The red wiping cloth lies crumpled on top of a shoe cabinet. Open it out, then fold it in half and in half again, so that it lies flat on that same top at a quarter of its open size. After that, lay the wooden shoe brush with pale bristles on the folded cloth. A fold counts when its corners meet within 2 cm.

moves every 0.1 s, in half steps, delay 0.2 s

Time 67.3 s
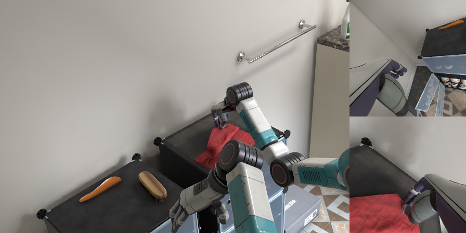C533 R515755624500600502446498584000t517542619i522557622m504555623r488550620l472553607e565747542 L490702448500600500600500494093t515510622i521397619m504395623r487394619l472398598e525672366

R503498501
hold
R503498501
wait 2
R515480494501490502500
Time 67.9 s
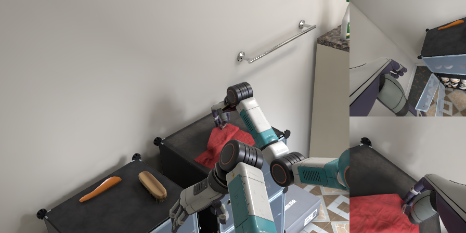C533 R516754624500600502446498584000t517542619i522557622m504555623r488550620l472553607e566747542 L490702448500600500600500494093t515510622i521397619m504395623r487394619l472398598e525672366

R528462490504478503500
R536458486505474504500
R536466483503474505500
R535476484503470505500
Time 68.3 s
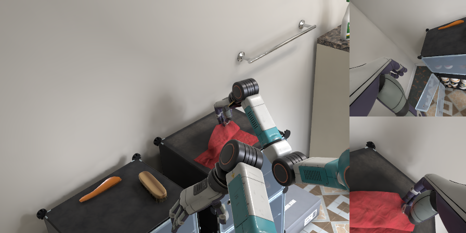C533 R522747621497600504434494575000t517542619i522557622m504555623r488550620l472553607e568748543 L490702448500600500600500494093t515510622i521397619m504395623r487394619l472398598e525672366

R535482484505468506500
R537488485505468506500
R536494483504468507500
R535502484505468509500
